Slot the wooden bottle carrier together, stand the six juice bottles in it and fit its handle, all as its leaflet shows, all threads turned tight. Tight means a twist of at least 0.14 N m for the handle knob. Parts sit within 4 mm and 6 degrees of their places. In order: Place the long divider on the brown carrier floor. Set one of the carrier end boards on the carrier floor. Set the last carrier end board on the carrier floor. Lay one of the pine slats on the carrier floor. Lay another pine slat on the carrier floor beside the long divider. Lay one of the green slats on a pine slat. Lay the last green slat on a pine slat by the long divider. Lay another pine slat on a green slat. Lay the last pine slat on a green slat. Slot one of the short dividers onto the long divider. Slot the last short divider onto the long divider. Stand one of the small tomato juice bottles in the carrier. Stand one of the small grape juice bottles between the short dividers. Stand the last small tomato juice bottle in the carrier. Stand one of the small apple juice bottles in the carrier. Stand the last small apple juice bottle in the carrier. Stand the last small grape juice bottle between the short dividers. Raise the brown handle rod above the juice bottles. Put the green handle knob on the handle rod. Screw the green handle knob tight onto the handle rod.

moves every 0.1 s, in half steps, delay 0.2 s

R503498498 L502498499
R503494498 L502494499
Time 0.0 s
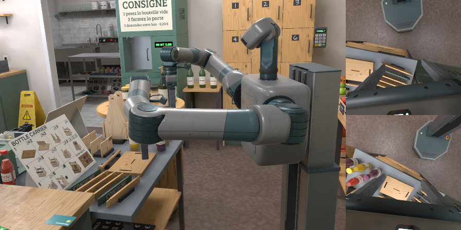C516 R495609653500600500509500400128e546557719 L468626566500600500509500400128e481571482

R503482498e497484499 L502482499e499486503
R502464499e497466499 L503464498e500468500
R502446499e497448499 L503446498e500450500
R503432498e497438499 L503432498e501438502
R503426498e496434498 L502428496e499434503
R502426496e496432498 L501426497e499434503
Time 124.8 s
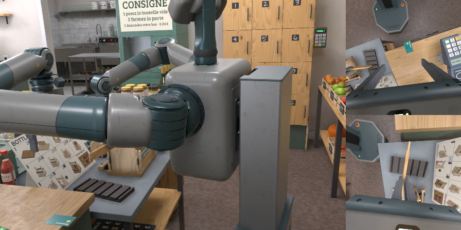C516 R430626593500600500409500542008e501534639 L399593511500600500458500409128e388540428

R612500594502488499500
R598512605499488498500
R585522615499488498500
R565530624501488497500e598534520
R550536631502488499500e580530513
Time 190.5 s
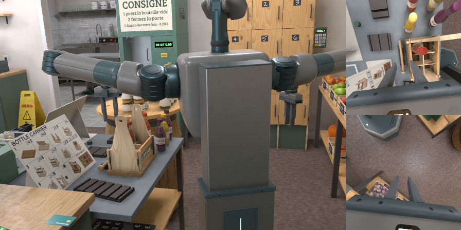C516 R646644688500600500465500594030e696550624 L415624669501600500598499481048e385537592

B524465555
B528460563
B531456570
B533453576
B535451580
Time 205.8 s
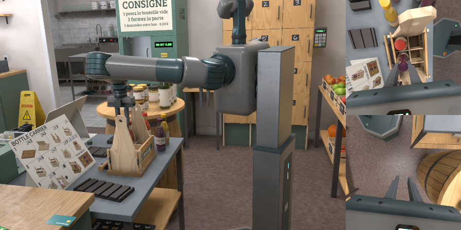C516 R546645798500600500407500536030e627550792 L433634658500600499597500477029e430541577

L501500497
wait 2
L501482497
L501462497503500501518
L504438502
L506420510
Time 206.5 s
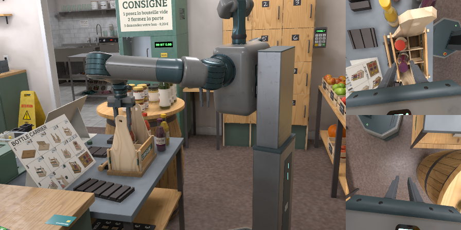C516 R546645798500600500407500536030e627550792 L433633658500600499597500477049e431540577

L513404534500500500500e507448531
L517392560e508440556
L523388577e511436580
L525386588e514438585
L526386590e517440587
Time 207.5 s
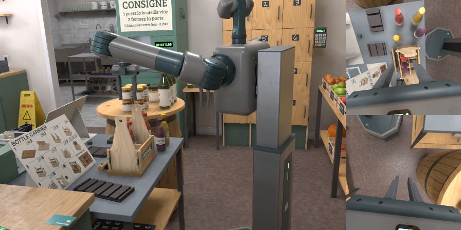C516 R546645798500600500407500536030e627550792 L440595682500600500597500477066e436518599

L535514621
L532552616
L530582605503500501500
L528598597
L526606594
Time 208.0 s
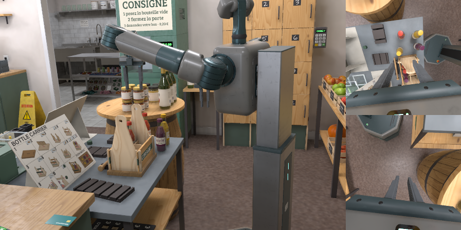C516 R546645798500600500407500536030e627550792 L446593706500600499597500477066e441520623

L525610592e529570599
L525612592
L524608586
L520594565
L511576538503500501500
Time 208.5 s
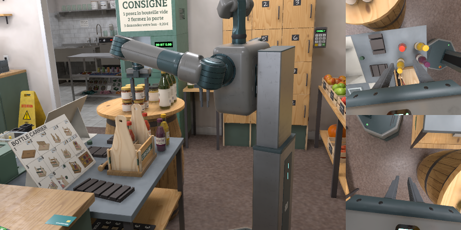C516 R546645798500600500407500536030e627550792 L451614725500600499597500477066e447534643

L505548516
hold
hold
hold
hold
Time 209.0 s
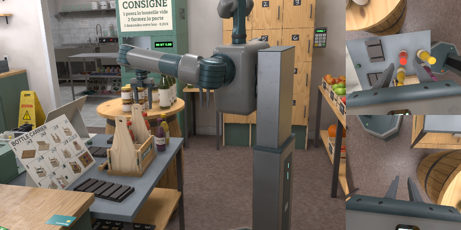C516 R546645798500600500407500536030e627550792 L453626732500600500597500477066e449541648

hold
hold
hold
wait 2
L501514497
L501532497500502500500
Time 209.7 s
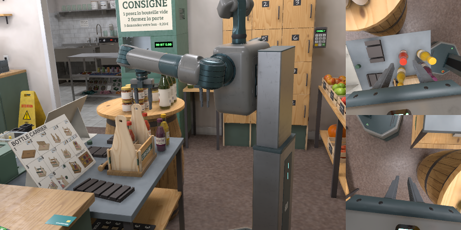C516 R546645798500600500407500536030e627550792 L453626732500600500597500477066e449541648

L501556497
L501568497
L501562497
L502546499
L501524497
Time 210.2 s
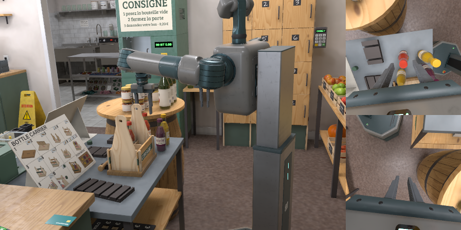C516 R546645798500600500407500536030e627550792 L453636732500600500597500476066e449547649

hold
hold
L501500497
L501500497500500500460
L501498497500500500460
L501498497500500500460
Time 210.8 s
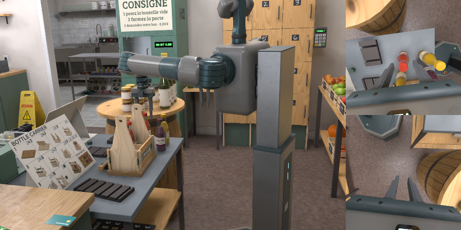C516 R546645798500600500407500536030e627550792 L453640732500600500597500476066e449549650

L501498497500500500471
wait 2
L501484497
L501468495
L505436485
L511406472
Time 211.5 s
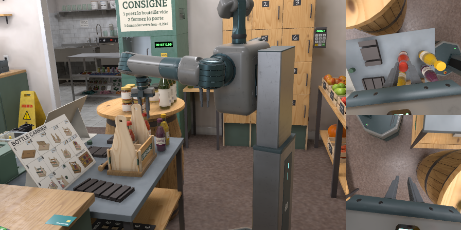C516 R546645798500600500407500536030e627550792 L453640732500600500597500476030e449548650

L519380458
L523366449e487410454
L524362443e489410451
L526362442e492412449
L525362441500498500500e496414446
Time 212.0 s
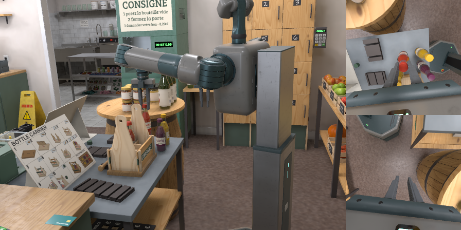C516 R546645798500600500407500536030e627550792 L455621726500600500597500476030e446534642

L529364439e499414444
L538368435
L550380428
L554400412
L550422393
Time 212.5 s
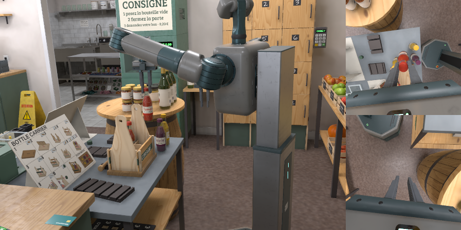C516 R546645798500600500407500536030e627550792 L461595715500600500597500477030e446517630

L536444373
L526458361e480466384
L515472354e479478375
L508486353e480488372
L496514360e475510377
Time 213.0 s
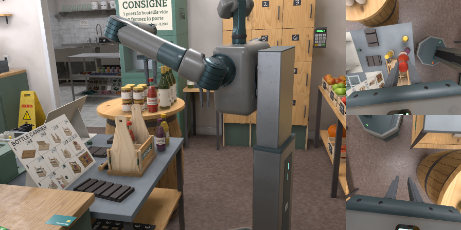C516 R546645798500600500407500536030e627550792 L469582694499600501597501477030e443507609

L482544373e472532386
L458570399e470552406
L440584431e471564431
L432590473e473566470
L434588507e476562503
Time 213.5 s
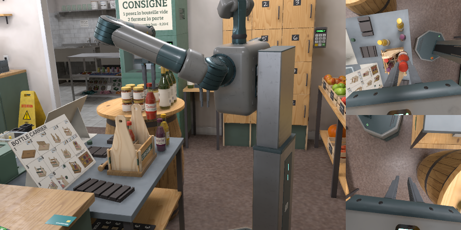C516 R546644798500600500407500536030e627550792 L466588669499600501597501477030e437513588

L451576520e482552520
L469562518e486540520
L485538509
hold
hold
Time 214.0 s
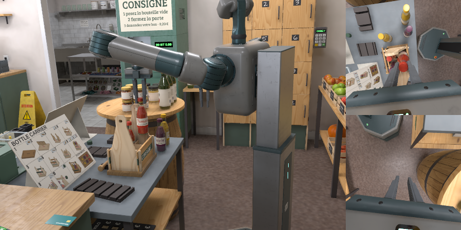C516 R546645798500600500407500536030e627550792 L455604670500600500597500477030e434523589

hold
hold
L502496499
hold
hold
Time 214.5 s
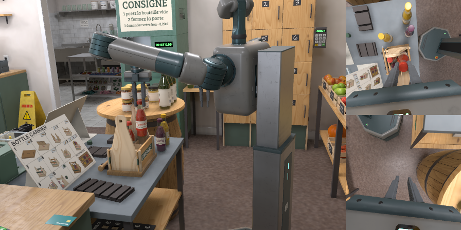C516 R546645798500600500407500536030e627550792 L454606670500600500597500477030e434523589

L503496498
hold
L502496499
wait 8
L501496495
hold
hold
hold
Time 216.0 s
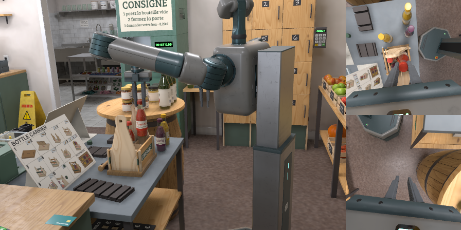C516 R546645798500600500407500536030e627550792 L455606671500600500597500477030e434523589

hold
L499500498
L498510497
L498528497
L500548496
L501560497
L501568497
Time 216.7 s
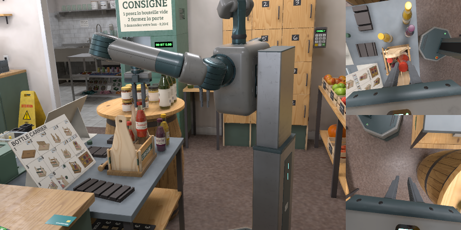C516 R546645798500600500407500536030e627550792 L454609671500600500597500477030e433526589

L501568497e490540515
L502570496e491538512
L502568496e492538514
L502568496e493542516
L501560497e494538513
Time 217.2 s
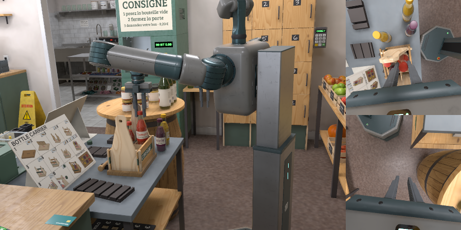C516 R546645798500600500407500536030e627550792 L454623671500600500597500477030e431533592

L501550497e496532512
L501532497
hold
hold
hold
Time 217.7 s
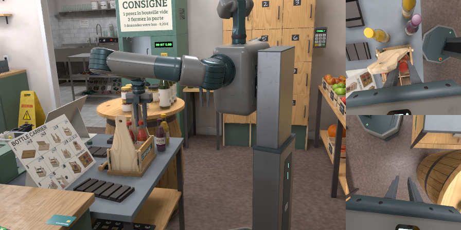C516 R546645798500600500407500536030e627550792 L454634671500600500597500477030e430539593

hold
L501498497500500500519
hold
hold
hold
hold
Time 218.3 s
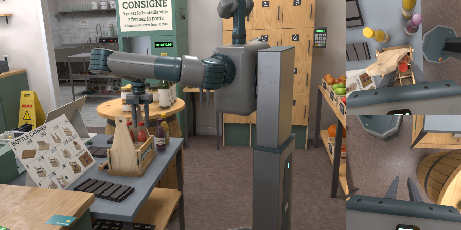C516 R546645798500600500407500536030e627550792 L454634671500600500597500477049e430539594

hold
L501482497
L501464497500500500518
L501438497
L502418496
L501394495
L501376497e516430484
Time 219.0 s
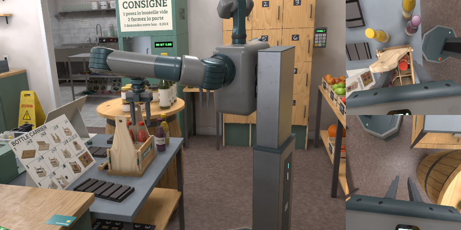C516 R546645798500600500407500536030e627550792 L454628671500600500597500477067e431535592

L501362497e520424486
L505360504e522422494
L518374526e522430517
L531400551
L545452578
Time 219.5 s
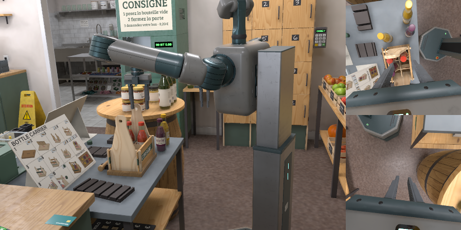C516 R546645798500600500407500536030e627550792 L454604671500600500597500477067e435521590

L552502599
L557544606
L558564608e517530630
L558572605e521534625
L558574605
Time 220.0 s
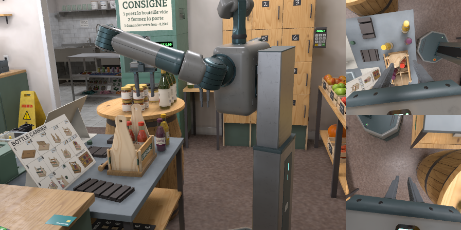C516 R546645798500600500407500536030e627550792 L463599688500600499597500477067e438519611

L558576605503502501500
L558576605
L558576605
L555576600
L542570575
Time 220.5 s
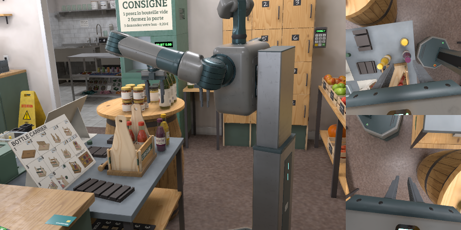C516 R546645798500600500407500536030e627550792 L474614709500600499597500476067e444528635

L526560547
L512540521
L503522505
hold
hold
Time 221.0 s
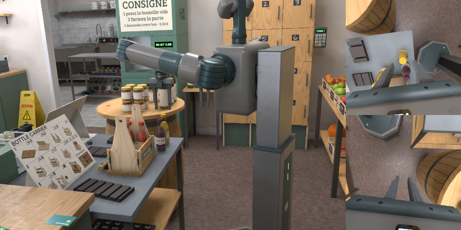C516 R546645798500600500407500536030e627550792 L481626722500600499597500476067e449536646

hold
hold
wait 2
L501514497
L502532499500498500500
L502554499e504532514
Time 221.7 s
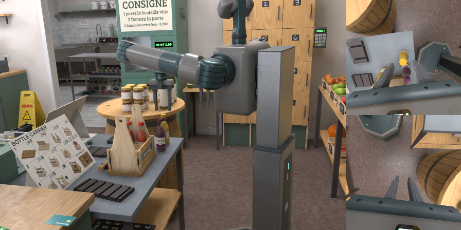C516 R546645798500600500407500536030e627550792 L481627722500600500597500476067e449536646

L500564500
L499558498
L502544499
hold
L501510497
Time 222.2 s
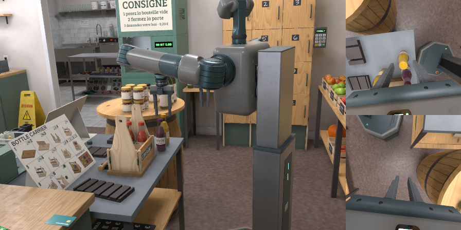C516 R546645798500600500407500536030e627550792 L481637722500600500597500477067e449542648

L501502497
hold
L501498497502500499460
L501498497502500499460
L501498497502500499460
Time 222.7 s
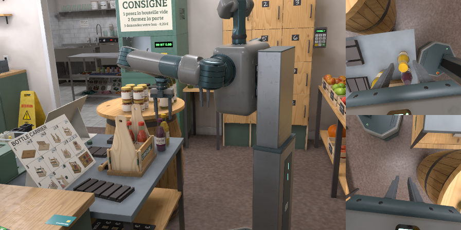C516 R546645798500600500407500536030e627550792 L481640722500600500597500477067e449543648

L501498497500500500471
hold
hold
hold
L501484497
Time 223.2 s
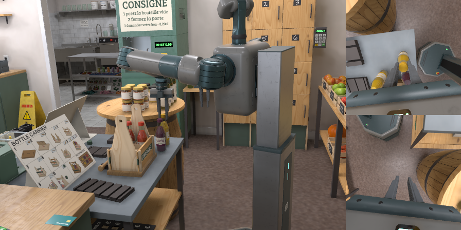C516 R546645798500600500407500536030e627550792 L481640722500600500597500477030e449543648

L501468497
L501434497
L501402497
L502372496
L502356496
L501350497
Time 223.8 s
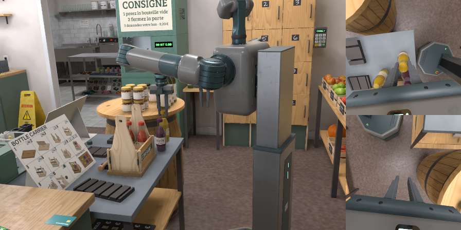C516 R546645798500600500407500536030e627550792 L481630722500600500597500477030e449536646

L500350496e514416480
L502352487
L502354473
L503366447
L506382420
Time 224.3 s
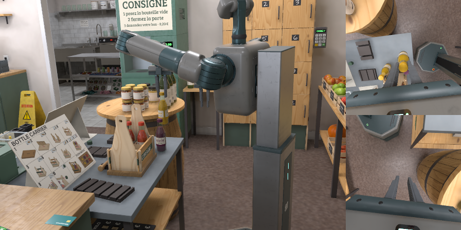C516 R546645798500600500407500536030e627550792 L481602722500600500597500477030e451520642

L504412390
L505442369
L504468358e464472386
L500486353e466480381
L492498351e465492376
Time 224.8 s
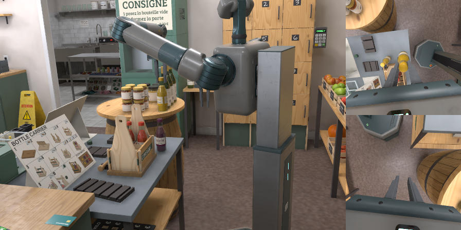C516 R546645798500600500407500536030e627550792 L481583704500600501597500477030e446509623

L483508351e464506370
L469516355e465518364
L453522360e469528362
L439528367e472540360
L428532373e477548360
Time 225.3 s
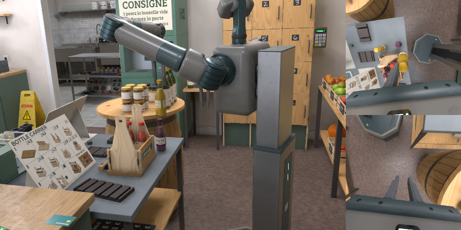C516 R546645798500600500407500536030e627550792 L478584676500600501597500477030e440509597

L421534380e484554360
L415536385e491558363
L413538389e499560366
L410540393e506562373
L415552409e506562394
